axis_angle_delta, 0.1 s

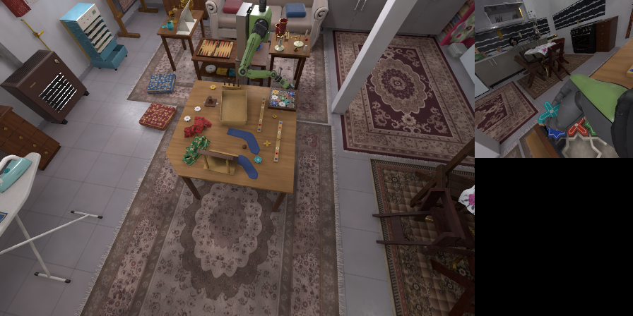R 443 -264 123, 58 49 -65, 65 -76 0, 15, tips 15 25 124, 15 66 125, 6 44 63, -10 44 56. Base. Camera 435 -1903 1482, -17 46 -87, 96 29 -3

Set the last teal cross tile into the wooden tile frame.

position: -2.9 -1.6 -1.2; rotation: -0.33 0.46 0.82 3.6; gripper: 0.0; thumb: 0.1 0.7 -0.1; index: 0.1 -0.7 -0.1; middle: 0.0 0.0 0.0; ring: 0.0 -0.1 0.1
base: 0.0 0.0 0.0
